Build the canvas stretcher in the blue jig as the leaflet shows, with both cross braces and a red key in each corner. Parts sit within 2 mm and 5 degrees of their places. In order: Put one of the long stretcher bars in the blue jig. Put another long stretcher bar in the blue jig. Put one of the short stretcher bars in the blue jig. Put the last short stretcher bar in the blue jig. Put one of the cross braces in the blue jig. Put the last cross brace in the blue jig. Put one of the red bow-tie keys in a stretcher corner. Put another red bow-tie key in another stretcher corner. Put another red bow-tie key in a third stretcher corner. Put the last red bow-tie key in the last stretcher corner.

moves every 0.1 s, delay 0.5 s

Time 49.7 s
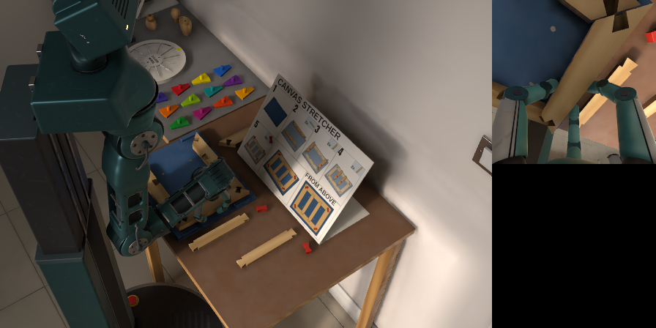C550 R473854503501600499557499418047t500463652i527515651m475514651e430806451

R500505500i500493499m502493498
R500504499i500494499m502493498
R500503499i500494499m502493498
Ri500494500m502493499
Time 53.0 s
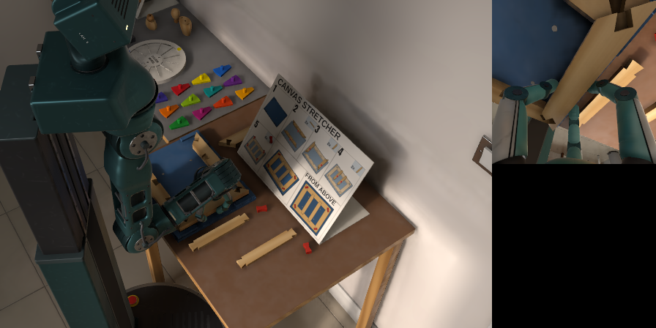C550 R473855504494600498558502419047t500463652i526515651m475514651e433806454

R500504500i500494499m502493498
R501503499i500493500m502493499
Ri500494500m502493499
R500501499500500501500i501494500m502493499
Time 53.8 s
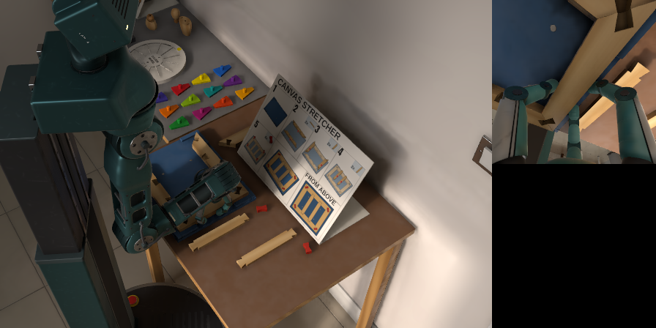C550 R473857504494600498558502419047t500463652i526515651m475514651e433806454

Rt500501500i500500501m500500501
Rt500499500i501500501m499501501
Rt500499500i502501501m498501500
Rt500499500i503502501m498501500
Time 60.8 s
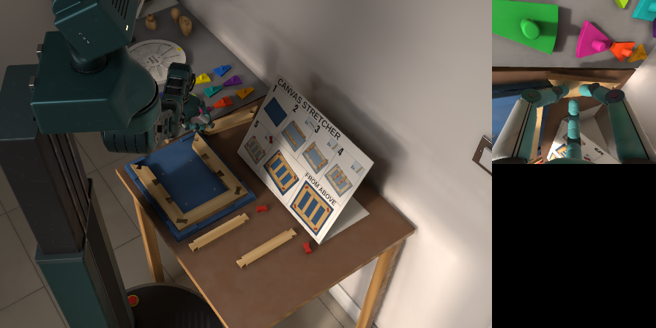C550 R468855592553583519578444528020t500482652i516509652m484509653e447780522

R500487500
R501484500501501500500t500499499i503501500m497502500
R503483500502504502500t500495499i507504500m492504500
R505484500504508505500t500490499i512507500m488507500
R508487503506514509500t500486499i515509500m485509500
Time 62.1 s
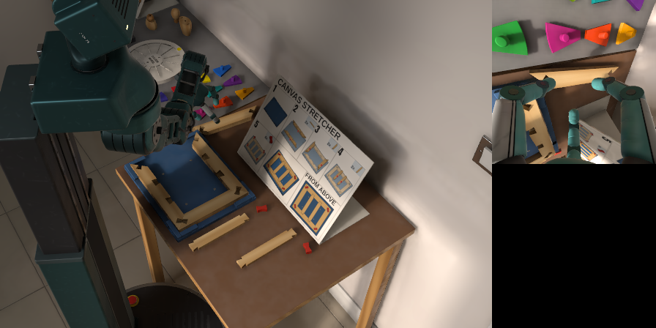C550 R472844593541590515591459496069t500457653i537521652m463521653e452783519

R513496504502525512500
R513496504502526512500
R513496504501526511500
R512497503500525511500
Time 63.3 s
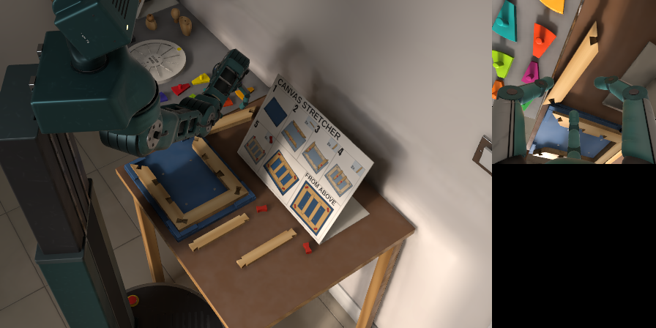C550 R486840597502600501548500412074t500455653i539523652m461523653e467776521

R500505500e500505500
R500513500e500514500
R500521500e500522500
R500525500e500524500
R500525500e500523500
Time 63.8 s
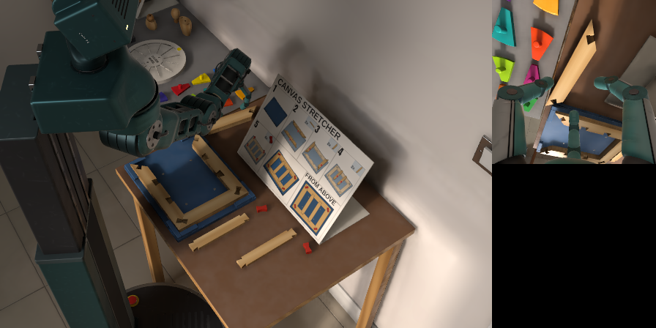C550 R486840598500600500544500410074t500455653i539523652m461523653e468775521

R500521500e500523500
R500513500e500517499
hold
hold
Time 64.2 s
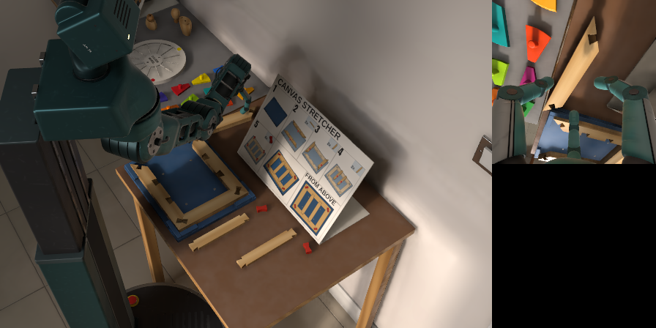C550 R486846598500600500544500410074t500455653i539523652m461523653e468780521

hold
hold
hold
R499502500
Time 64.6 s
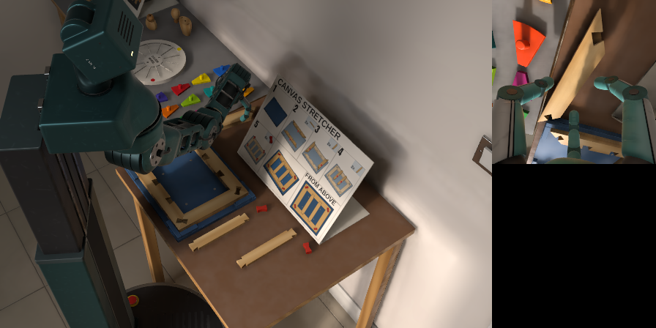C550 R486854598500600500544500410074t500455653i539523652m461523653e468789521

R499504500500499500500
R499509499
R500513500
R500514500
R500511500
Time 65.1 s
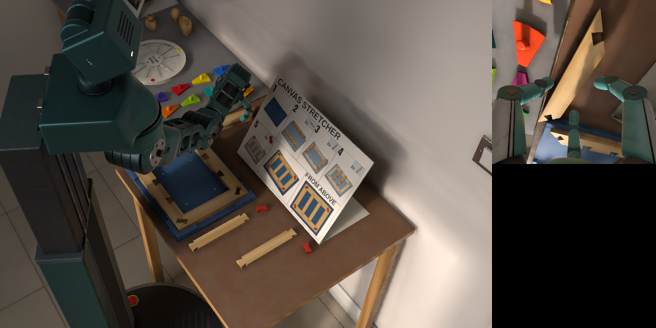C550 R486854598500600500544500410074t500455653i539523652m461523653e468789521

R500507500
R500503500
hold
hold
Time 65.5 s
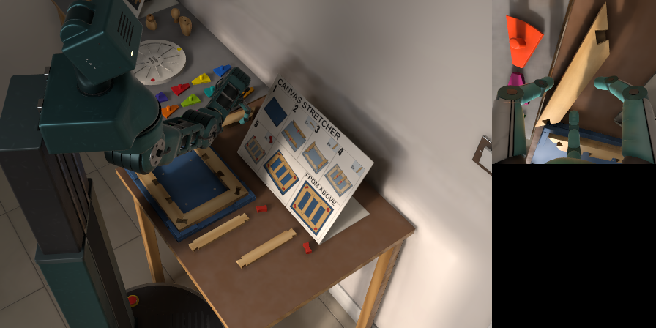C550 R486858597500600500545500411074t500455653i539523652m461523653e468788522

Rt500505500i496498500m504497500
hold
Rt500505500i496498500m504497500
Rt500506500i496498500m505497500
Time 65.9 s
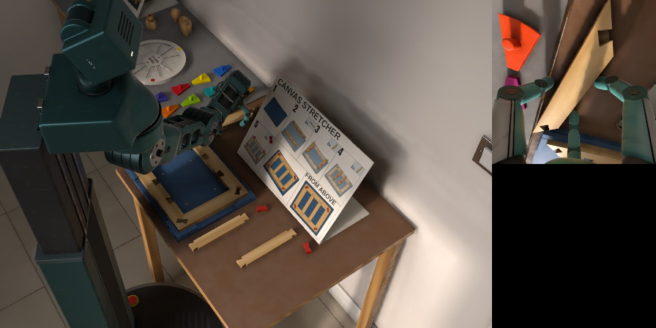C550 R486860598500600500545500410074t500455653i539523652m461523653e469787523

Rt500506500i496498500
Rt500506500i496498500m505497500
Rt500506500i496498500m505497500
Rt500501500i496498500m501500500
Rt500500499i496497500
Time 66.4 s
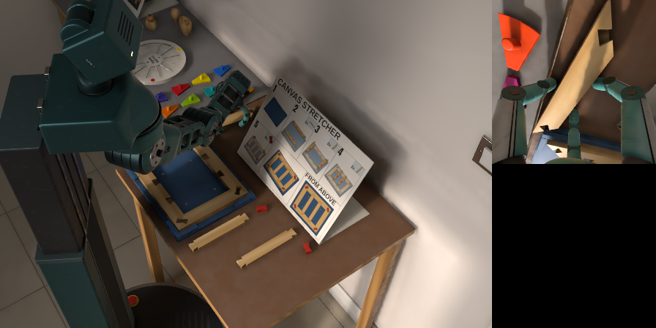C550 R486860598500600500545500410065t500459653i536521652m464520653e469787523

Ri495497500
Ri495497500
Ri495497500
Rt500504499i497498499m504498499
Rt500508498i493496497m509495497
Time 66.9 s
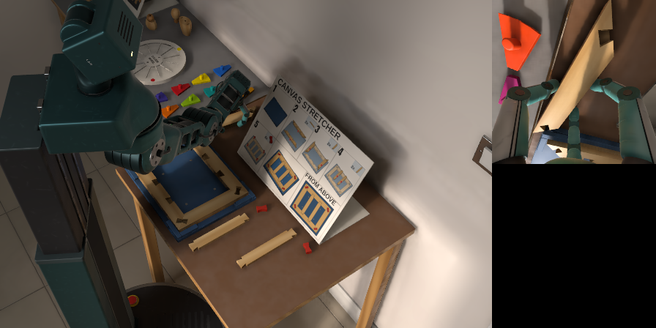C550 R486860598500600500545500410056t500464653i532518653m469518653e469787523

Rt500511497i489494495m512493496
Rm509495497
R500498500i493495497m506496498
R500494500i495496498m503497499
R500490500i496496499m503497499
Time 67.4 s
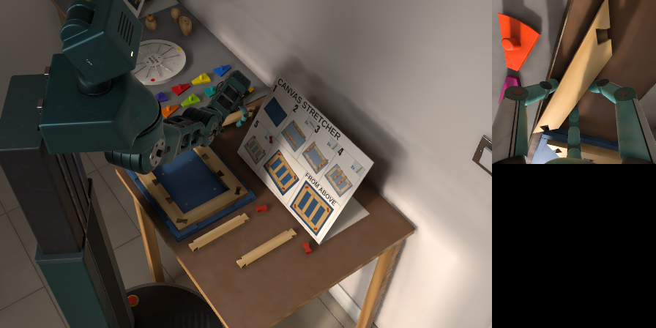C550 R486860598500600500545500410053t500463653i528516653m469518653e469787523

R500486500i496495499m503496499
R499481499i496495498m503496499
R496476497i496494498m503496499
R487478489499499500500i496494498m503495499
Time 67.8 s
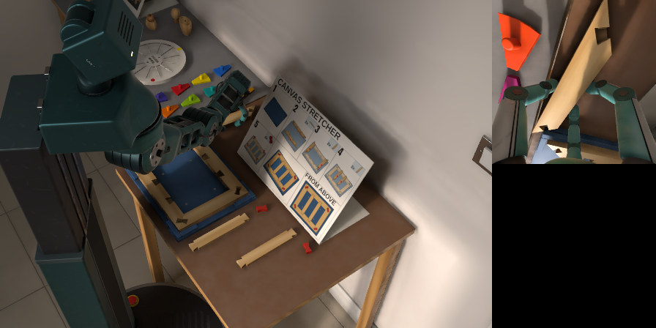C550 R486860598500600500545500410046t500463653i524514651m475515651e469787523

R473485477499497500500i497494498m503495499
R462492468499497500500i497493498m502495499
R457496464500496500500i497493498m502494498
R457499464500496500500i498493498m502494498
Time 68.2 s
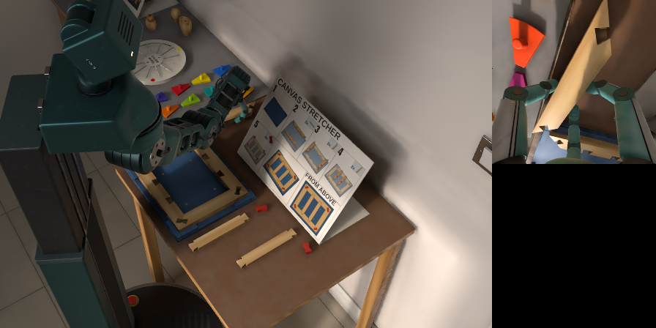C550 R486855598500600500545500410047t500463653i525514651m474515651e468789521

R457501464499496501500i498493499m502494499
R457501465499496501500i498493498m501494499
R457500465499496501500i498493498m501494499
R458501466499496500500i498492498m501494499
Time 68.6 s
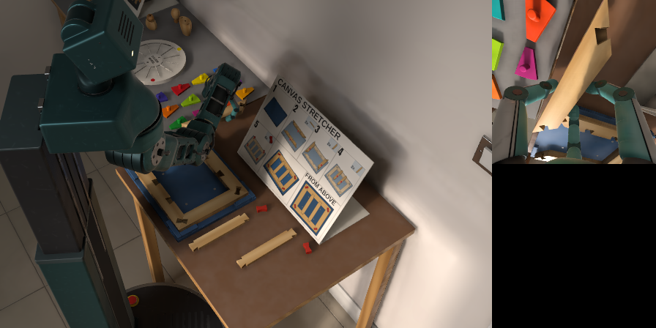C550 R477848590500600500547500412047t500463653i524514651m474515651e462800513

R459502467500496500500i498493499m501494499
R467505472i499493499m500493499
R478510481499498501500i498493499m500493499
R488510491i498493499m500493499
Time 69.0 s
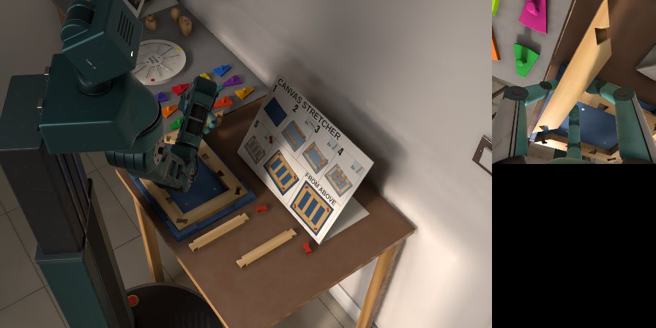C550 R459848575500600500552500415047t500463653i525514651m474515651e452811499

R495506497i498493499m500493499
R499502499i498493498m500493499
Ri498493498m500493499
Ri498493498m500493499
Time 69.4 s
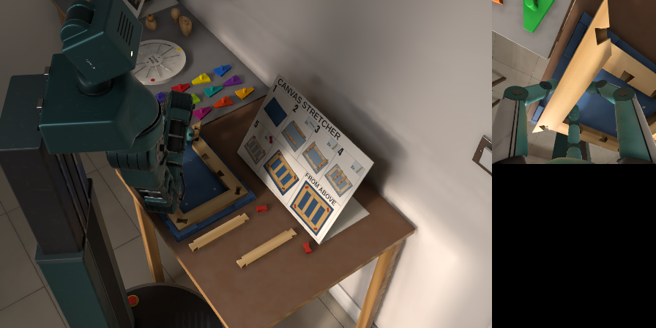C550 R443848562501600501556500417047t500463653i525514651m474515651e445817487

R500499501501500500500i498493499m500493499
R499499503502501500500t500512497i498493499m500493499
R498500503i498493499m500493499
R498503501501501500500i498493498m500493499
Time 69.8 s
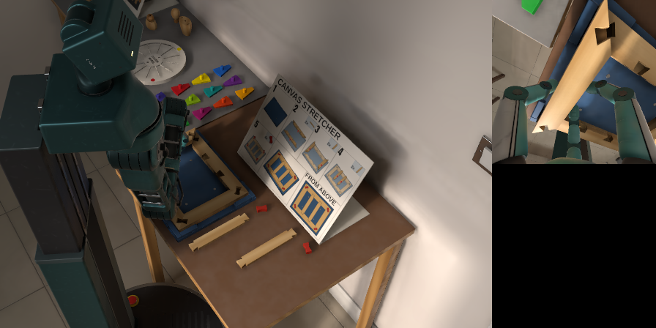C550 R440851559500600500557500418047t500463653i525514652m474515651e444817484

R499506500i498493498m500493499
R500507500i498493498m500493499
R501506500i498493498m500493499
R502504499i498493498m500493499
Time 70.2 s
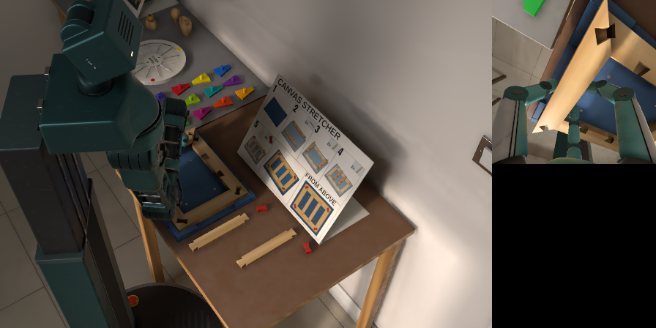C550 R440851560500600501556501417047t500463653i525514652m474515651e444817484

R502503498i498493498m500493499
R501502499i498493498m500493499
R500503499i498493499m500493499
R500504500i499493499m500493499
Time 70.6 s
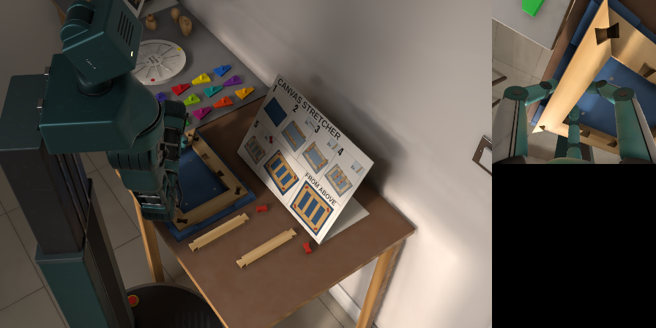C550 R440853560500600502556501417047t500463653i525514651m474515651e444818483

R500505500i499493499m500493499
R500505500i498493498m500493499
R500504500i498493498m500493499
R500503500i498493498m500493499
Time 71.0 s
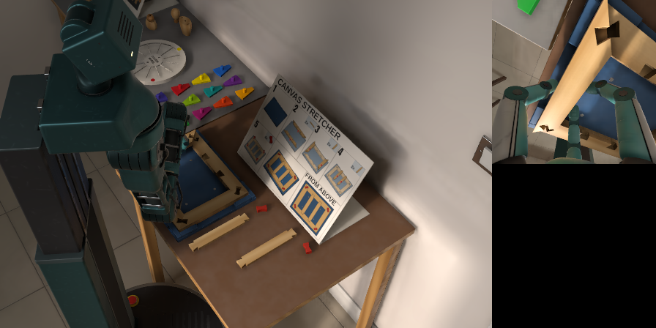C550 R440855560500600502556502417047t500463653i524514651m474515651e444818482

Ri498493499m500493499
Ri498493499m500493499
R500500500i498493499m500493500
Ri498493498m500493499
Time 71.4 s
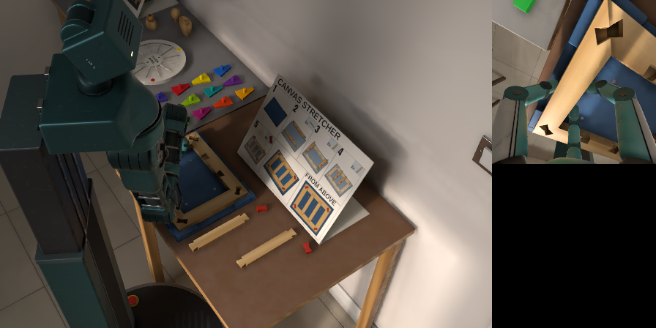C550 R440857560500600502556501417047t500463653i525514651m474515651e444818481

Ri498493498m500493499
Rt500506498i499496499m500497499
Rt500501500i500500501m499500500
Rt500499500i501501500
Rt500499500i502501500m498501500
Rt500498500i502501500m498501500
Rt500498500i503502500m497502500
Rt500494500i510506501m491505501
Rt500496500i511506501m491505501
Rt500499500i507504501
Rt500502500i504502500
R500499500m498501501
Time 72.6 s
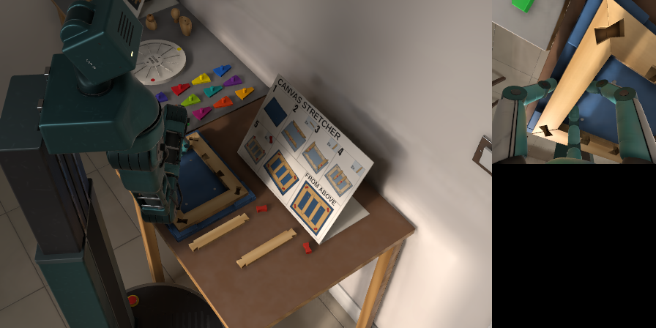C550 R440857560500600502556502417051t500460653i527515652m473516651e444818481

R500497500m498501501
R500496500
Ri499500500m501500500
hold
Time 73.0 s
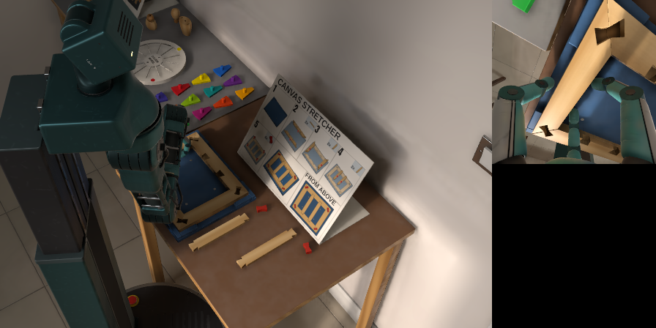C550 R440857560500600502556502417067t500456653i536521652m465520652e444818481

hold
R500499500
R500494500e500494500
R500488500e500487500
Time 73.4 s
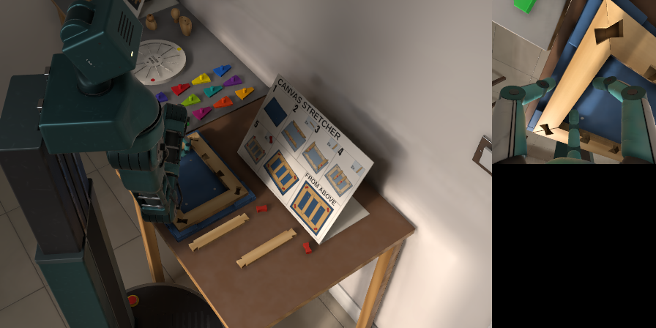C550 R440856560500600502556501417069t500458653i537522652m462522653e444818481

R500481500e500480500
R500477500e500478501
R500471500e500477502
R500474500e500478502
R500477500e500478501
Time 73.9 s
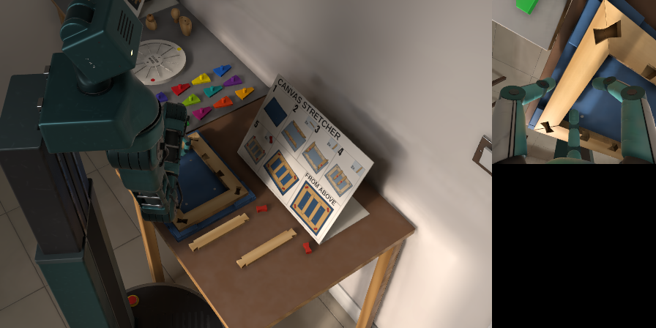C550 R440855560500600502556501417068t500458653i537521652m463521653e444817482

R500479500e500478500
R500478500e500478500
R500478500e500478500
R500478500e500478500
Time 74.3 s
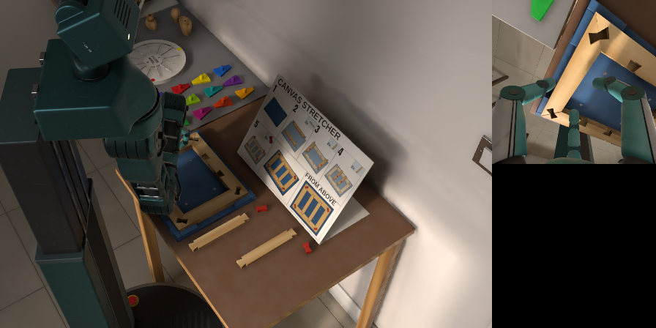C550 R440844560500600502556502417068t500458653i537521652m463521653e444809482

R500478500e500478500
R500479500e500478500
R500478500e500478500
R500478500e500478500
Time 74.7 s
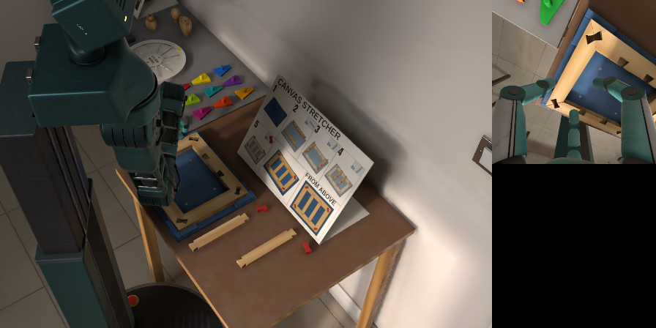C550 R440835560500600502556501417068t500458653i537521652m463521653e444800482

R500478500e500478500
R500479500e500478500
R500481500e500478499
R500486500e500480498
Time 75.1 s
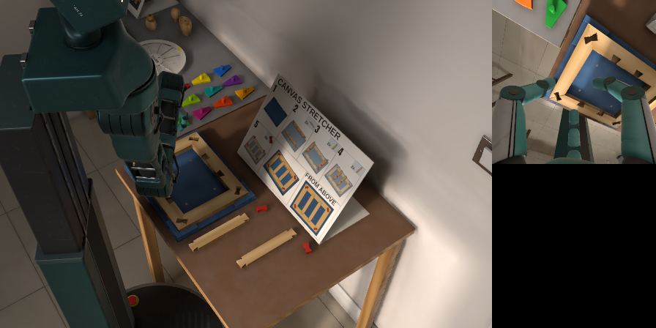C550 R440826560500600502556501417068t500458653i537521652m463521653e444791482

R500493499e500488498
hold
hold
hold
